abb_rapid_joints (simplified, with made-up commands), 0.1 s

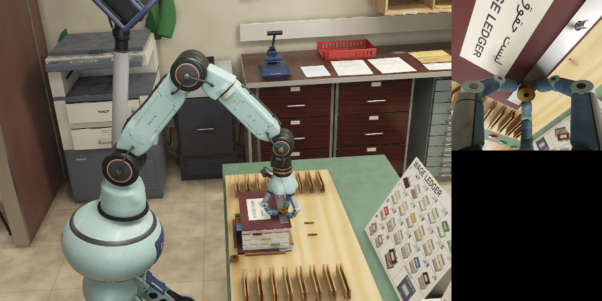R joints 7 23 105 2 42 -14, 460 -61 117, 1 0 -100, 100 10 1, 34, tips 0 -25 133, 22 12 132, -22 13 133. Torso joints 241. Base. Camera 296 -1515 1058, 0 90 -44, 100 -2 -5
MoveAbsJ [7.4,23.2,105.3,2.1,41.5,-14.3], v10, fine, tool0;
g_MoveTo 33.8;
Set_thumb [0.0,-24.6,132.8];
Set_index [21.6,12.3,132.5];
Set_middle [-21.9,12.5,132.5];
Set_torso [240.5];
Set_base [0.0,0.0,0.0];

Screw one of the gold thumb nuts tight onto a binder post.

MoveAbsJ [7.4,23.1,105.4,2.1,41.3,-41.3], v10, fine, tool0;
g_MoveTo 33.5;
Set_index [21.2,12.1,132.3];
Set_middle [-22.0,12.6,132.5];
